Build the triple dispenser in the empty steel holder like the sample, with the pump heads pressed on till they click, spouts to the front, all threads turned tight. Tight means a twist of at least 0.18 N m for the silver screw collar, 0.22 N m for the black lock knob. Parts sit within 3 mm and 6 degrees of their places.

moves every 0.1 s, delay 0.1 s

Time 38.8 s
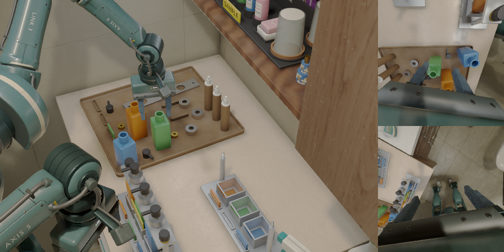C543 R462682363499600500459499409110e411638309 L474727504500600500402500478059e420620506

hold
hold
hold
hold
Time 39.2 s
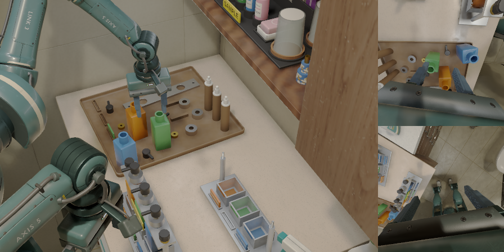C543 R463682364499600500461500408110e413638309 L473727506500600500403500476059e419620507

hold
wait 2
L500500499
L502501496498498498500
L506502490494494496500
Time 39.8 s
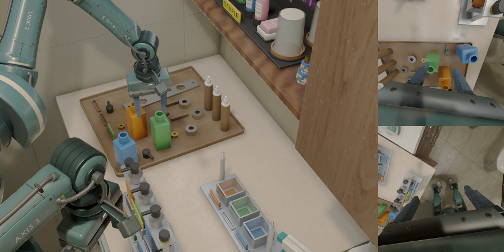C543 R463682365499600500461500408110e413638309 L473727506500600500403500476059e419620507

L509503483491490493500
L514502478488486491500
L518501473484482489500
L522498469480478488500
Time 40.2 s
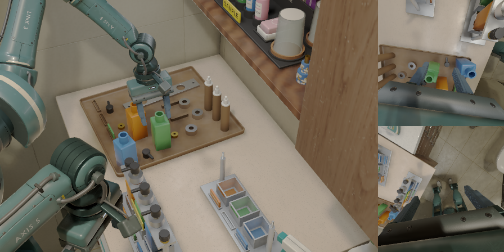C543 R463682364499600500461500408110e413638309 L477728498512598487408505460059e417622510

L526494467477474488500e491512513
L530490467474469487500
L533486469471465488500
L534481473468462489500
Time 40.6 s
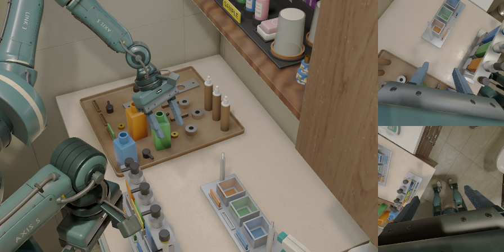C543 R463682364499600500461500408110e413638309 L488726485539585465433500426059e413627515

L534479479466460492500
L532479486464457495500
L528482494463456498500
L522487501463455501500
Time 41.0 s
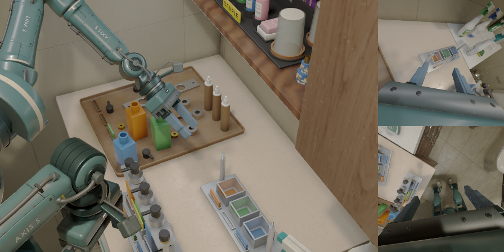C543 R463682365499600500461500408110e413638309 L502717477569561462483462409059e410637522

L514494510467457504500e495529513
L505499523480465505500e490520509
L496502536495474506500e485510505
L489503542504481508500e481503502
